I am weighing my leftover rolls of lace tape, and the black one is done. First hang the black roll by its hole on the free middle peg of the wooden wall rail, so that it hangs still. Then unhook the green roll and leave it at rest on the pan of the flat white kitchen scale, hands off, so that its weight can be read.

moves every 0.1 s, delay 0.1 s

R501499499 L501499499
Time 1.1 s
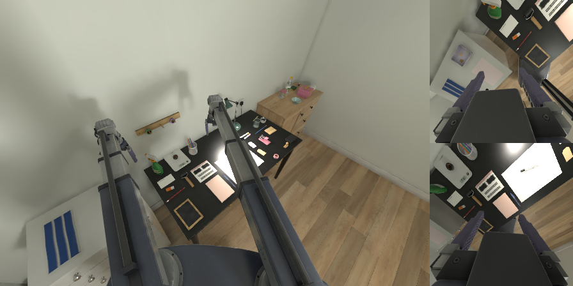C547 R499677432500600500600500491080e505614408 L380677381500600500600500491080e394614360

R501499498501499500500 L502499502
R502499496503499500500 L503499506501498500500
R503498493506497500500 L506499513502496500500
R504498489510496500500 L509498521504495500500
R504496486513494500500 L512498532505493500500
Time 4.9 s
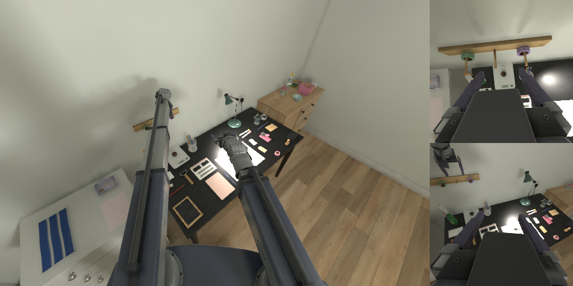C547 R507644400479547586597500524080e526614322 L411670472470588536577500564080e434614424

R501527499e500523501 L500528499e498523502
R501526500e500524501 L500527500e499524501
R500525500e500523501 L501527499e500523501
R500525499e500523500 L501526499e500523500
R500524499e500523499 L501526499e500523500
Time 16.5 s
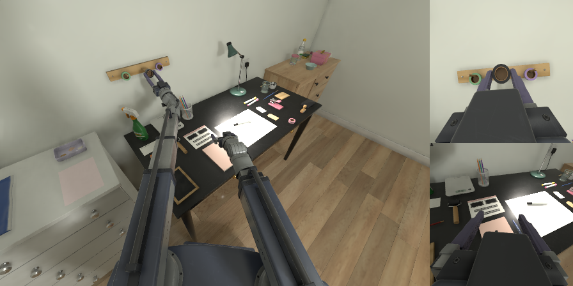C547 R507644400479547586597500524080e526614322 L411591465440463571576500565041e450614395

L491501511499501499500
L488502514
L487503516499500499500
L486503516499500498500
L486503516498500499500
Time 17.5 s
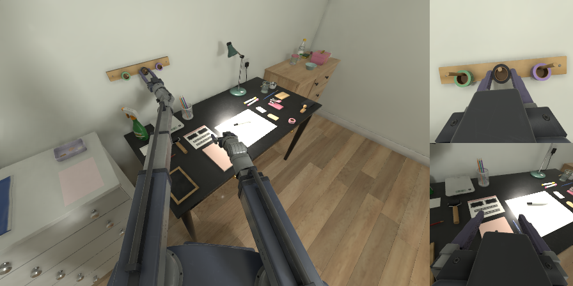C547 R507644400479547586597500524080e526614322 L398595480439468573577500564041e440614409

L497501503499500499500
L500501500499500499500
hold
hold
L500499500
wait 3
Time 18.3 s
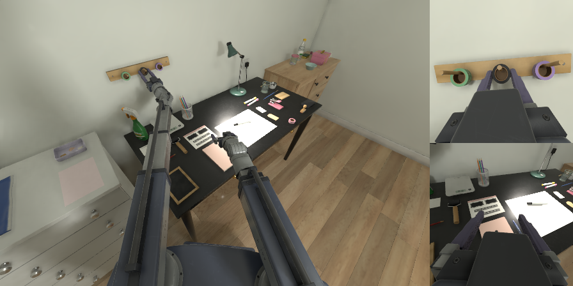C547 R507644400479547586597500524080e526614322 L397596482439470573577500564041e439614411

hold
L501498499
hold
hold
hold
L500499499500500500539
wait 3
L501498500
hold
hold
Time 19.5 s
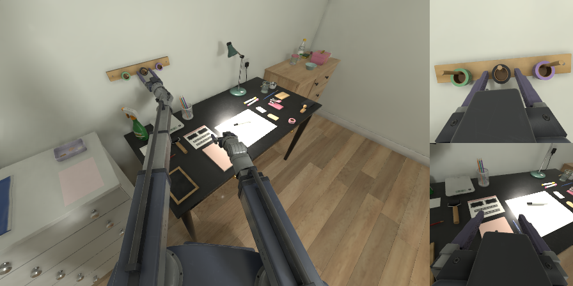C547 R507644400479547586597500524080e526614322 L397596482439470573577500564064e439614411

hold
hold
hold
L502499497
L505501493499500500500
L509504486498500499500
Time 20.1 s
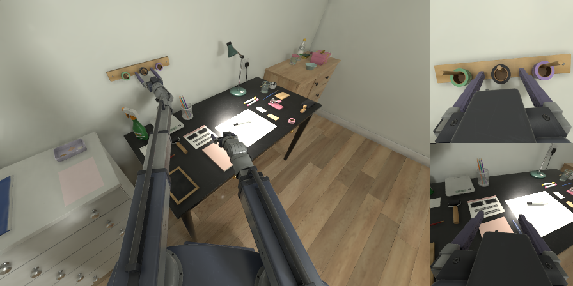C547 R507644400479547586597500524080e526614322 L397596481439470573577500564080e439614411

L514507478497500497500
L506506471497500497500
L489504466
L471501465
L464500466
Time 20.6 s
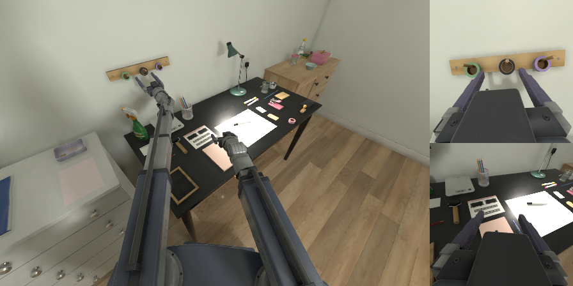C547 R507644400479547586597500524080e526614322 L399599470438475574577500564080e441614398

R500499500 L463498476
L467496492501500501500
L472494507502500502500
L479493515
L485494516502499501500
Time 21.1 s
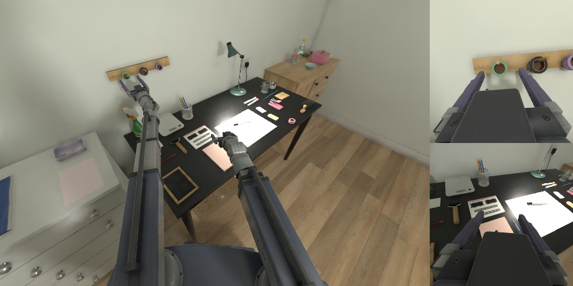C547 R507644400479547586597500524080e526614322 L383598461438474574577500564080e426614391

L489495513501499501500
L493496508501500501500
hold
hold
hold
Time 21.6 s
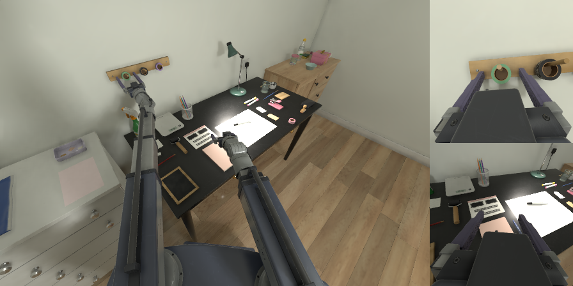C547 R507644400479547586597500524080e526614322 L376596467439471573577500564080e421614397

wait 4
L501498500500500500460
L501498500500500500460
L501498500500500500460
L501499499500500500462
hold
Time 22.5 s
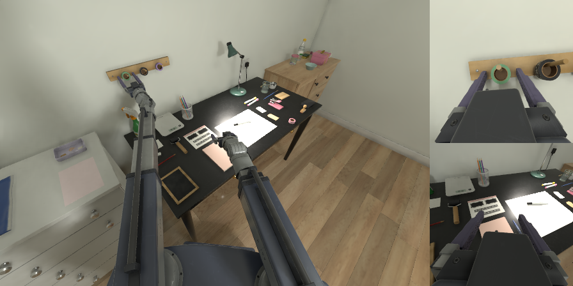C547 R507644400479547586597500524080e526614322 L377596467439471573577500564063e421614397

hold
hold
hold
L500497500
L501496500501500501500
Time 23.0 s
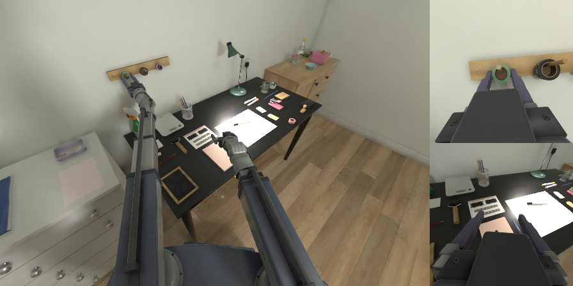C547 R507644400479547586597500524080e526614322 L377596467439471573577500564041e422614397

L502495497502500501496
L506495493
L511495487501500501500
L517494481501500502500
L521493475502500502500
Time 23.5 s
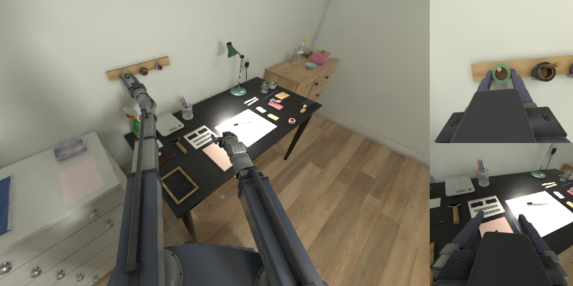C547 R507644400479547586597500524080e526614322 L380595464439468573577500564041e423614395

L523492472503500502500
L523498474500500500500
L521510479496500497500
L518522486491500493500
L514533495488500489500
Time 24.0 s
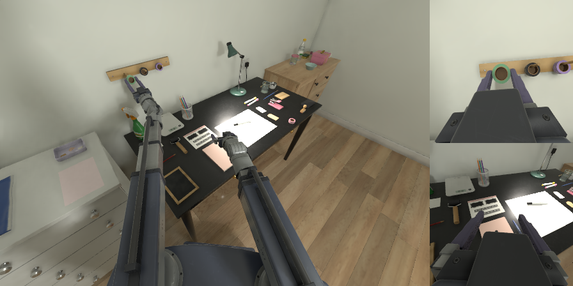C547 R507644400479547586597500524080e526614322 L390596452439470573577500564041e433614382

L511539502486500488500
L511542506485501487500
L513543509484501487500
L514542511484502488500
L513542512484502488500
